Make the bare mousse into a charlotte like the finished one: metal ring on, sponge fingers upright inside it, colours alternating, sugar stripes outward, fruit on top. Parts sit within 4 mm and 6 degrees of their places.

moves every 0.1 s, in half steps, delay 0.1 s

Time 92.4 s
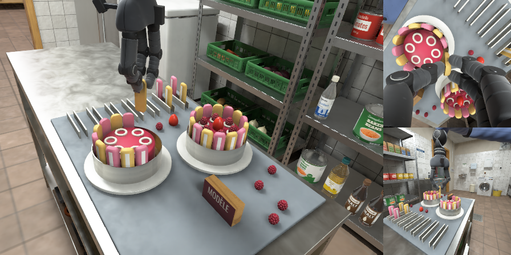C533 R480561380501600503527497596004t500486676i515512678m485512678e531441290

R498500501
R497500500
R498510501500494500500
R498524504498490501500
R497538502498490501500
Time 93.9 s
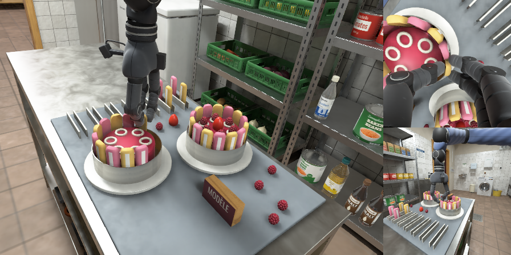C533 R480583381499600501519499598004t500486676i515512678m485512678e533455296

Rt500505498i500496499m500496499
Rt500502499i500499499m500498499
Rt500499500i500501500m500501500
Rt500498500i500502500m500502500
Rt500497500i500503500m500503500
Rt500496500i500504500m500504500
Ri500504500m500504500
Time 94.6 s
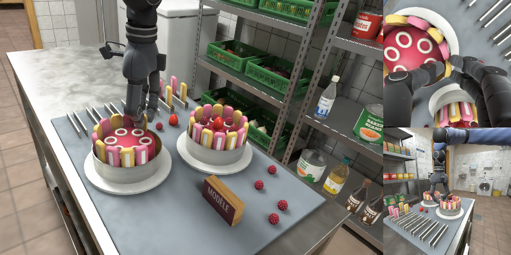C533 R480584381499600501519499598009t500483676i515514678m485515678e533456296

Ri500503500
R497492500i500502500
R497468500
R498446504500496500500
R499442526500472500500e484460505
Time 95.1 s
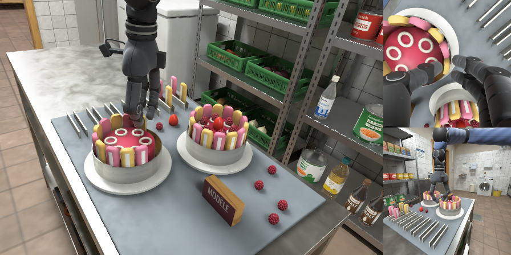C533 R480579381499600501518499598015t500480676i515518678m485518678e533452294

R500450550500446500500t500498500i500503500m500502500e471456525
R500474566502428499500e466474544
R502498572502416499500i500502500m500502500e466486551
R503508573503412500500e462490556
R503508570503412500500e460490556
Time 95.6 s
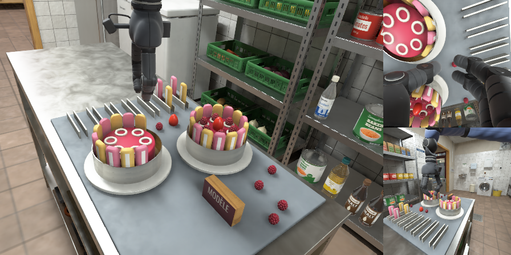C533 R481572396498600501458499591020t500478676i515520678m485520678e523444306

R500506570503412500500e457490556
R502504572503412500500e454494558
R503506573504412499500e449492559
R502508572504414499500e445490560
R502508572503412500500e439492562
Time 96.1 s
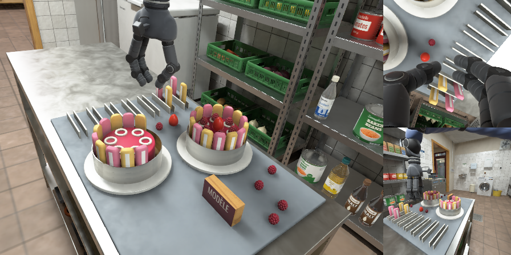C533 R483575417497600500404497527020t500478676i515520678m485520678e509440323

R502506572503412500500e434496562
R503506573503414500500e430500563
R502506572503418500500
R501506564503440500500e448524554
R502506552503466500500e473538541
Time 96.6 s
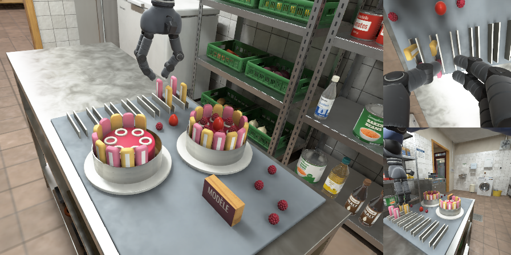C533 R484577437496600497414495450020t500478676i515520678m485520678e490440339

R502504529502484499500e490532523
Re497516510
hold
R496496498
hold
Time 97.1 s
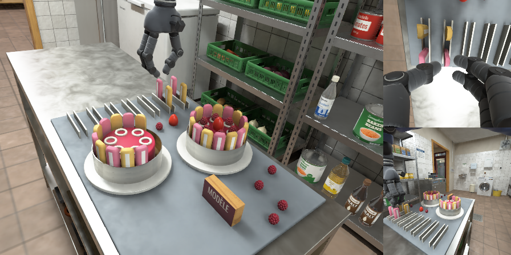C533 R485578442497600497420496441020t500478676i515520678m485520678e489443342

hold
R498522501500498500500e509532506
R500542500500496500500e518558511
R499544498500496500500e522560509
R497530500e519552505
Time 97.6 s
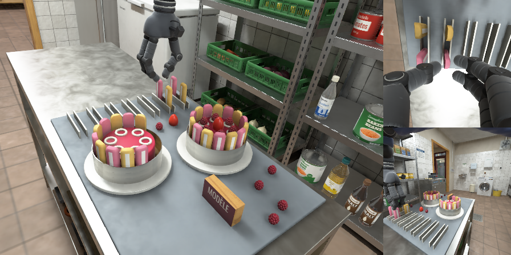C533 R485584442496600497421495439020t500478676i515520678m485520678e493452343

R496514498
R496502498
hold
Rt500504500i500496500m500496500
Rt500505500i500495500m500495500
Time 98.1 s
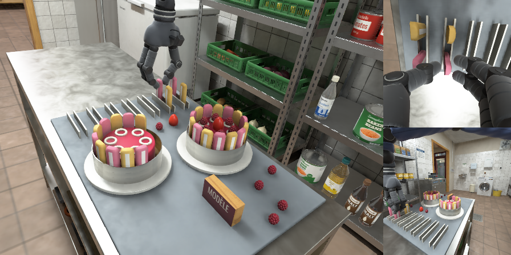C533 R485587442497600497421496439020t500478676i515520678m485520678e494455343

Rm500495500
Rt500505500i500495500m500495500
Rt500504500i500495500m500495500
Rt500505500i500495500m500495500
Rt500501500i500499500m500499500
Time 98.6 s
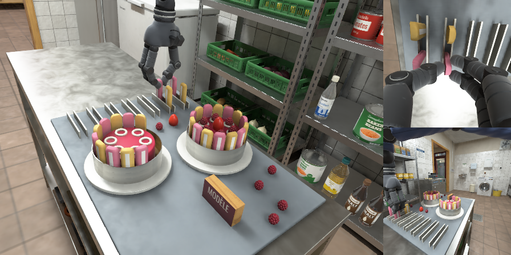C533 R485588442497600497421496439006t500485677i515513678m485513679e494455343

Rt500503498i500498498m500497498
Rt500506497i500496498m500495498
Rt500508496i500494497m500494497
Rt500507497i500495498
hold
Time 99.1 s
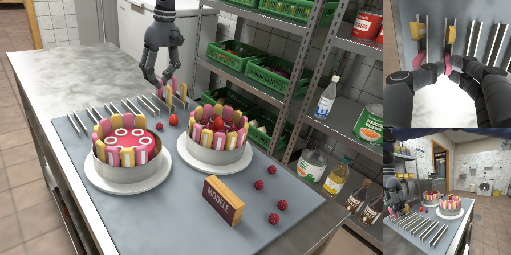C533 R485588442497600497421496439004t500486676i515513677m485512678e494455343

hold
R497472500
R499442498500506500500
R500422490500528500500
R499416478500552500500
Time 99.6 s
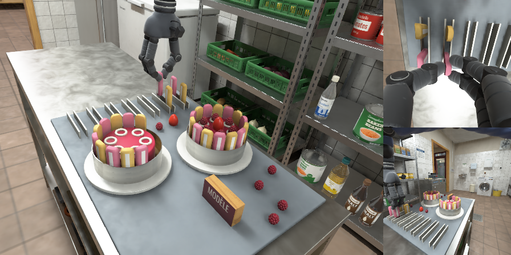C533 R485577441496600498416496446004t500486676i515513677m485512678e496449339

R499430466499570498500
R500446454497580500500e544494456
R500466444498584501500e554504452
R501478439498584501500e558514448
R499486436498584501500e557522449
